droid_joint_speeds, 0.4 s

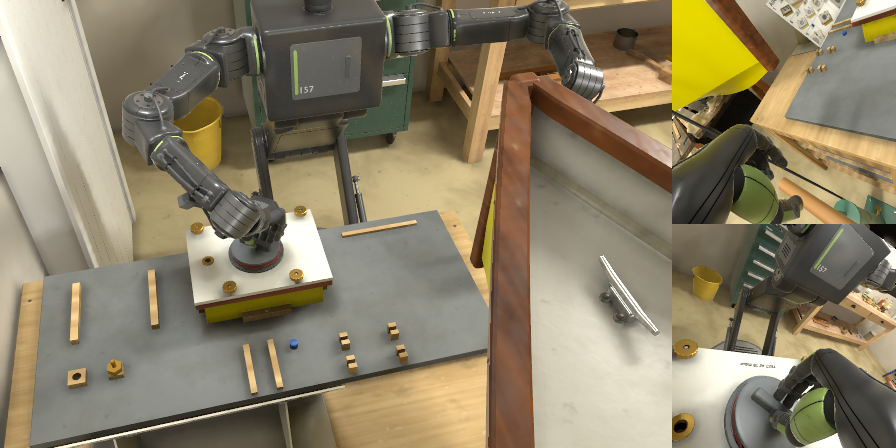R joints 98 37 -104 67 136 -107 -113, 451 -229 157, -12 -1 -99, -84 54 9, 8, tips 15 32 124, 20 56 125, 4 55 125, -13 53 121, -28 53 109. L joints 117 79 -112 98 108 -59 -21, 475 378 192, 1 -1 -100, -80 60 -1, 22, tips 15 -21 124, 15 -73 125, 7 -43 74, -10 -40 66, -21 -39 60. Torso joints 376. Base. Camera 1373 -308 1095, -69 18 -70, 25 97 1

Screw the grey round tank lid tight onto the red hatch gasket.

[0.05, 0.02, 0.03, 0.03, 0.02, -0.04, 0.05, 1.00, 0.000, 0.000, 0.000, 0.000, 0.000, 0.000, 0.000, 0.000, 0.000, 0.000, 0.000, 0.000, 0.000, 0.000, 0.000, 0.00, 0.01, 0.00, 0.01, 0.00, 0.00, 0.00, 0.77, 0.000, 0.000, 0.000, 0.000, 0.000, 0.000, 0.000, 0.000, 0.000, 0.000, 0.000, 0.000, 0.000, 0.000, 0.000, 0.000, 0.000, 0.000, 0.000]
